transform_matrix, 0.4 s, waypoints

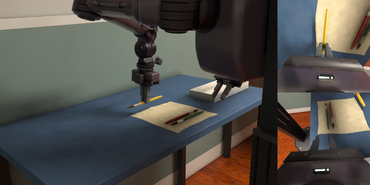R 348 -171 61, -20 74 -64, 97 26 1, 30. L 462 112 63, 4 1 -100, -95 -30 -4, 10. Base. Camera -559 659 434, 86 -43 -28, -46 -89 -3
right matrix: -0.173 0.965 -0.196 0.348 0.619 0.262 0.741 -0.171 0.766 0.007 -0.643 0.061; gripper: 0.030
left matrix: 0.298 -0.954 0.039 0.462 -0.954 -0.298 0.008 0.112 0.004 -0.040 -0.999 0.063; gripper: 0.010
base: 0.000 0.000 0.000

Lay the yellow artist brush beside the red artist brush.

right matrix: -0.173 0.965 -0.196 0.348 0.620 0.261 0.740 -0.171 0.765 0.006 -0.644 0.061
left matrix: 0.261 -0.965 0.033 0.389 -0.965 -0.261 0.000 0.031 0.009 -0.032 -0.999 0.050; gripper: 0.007
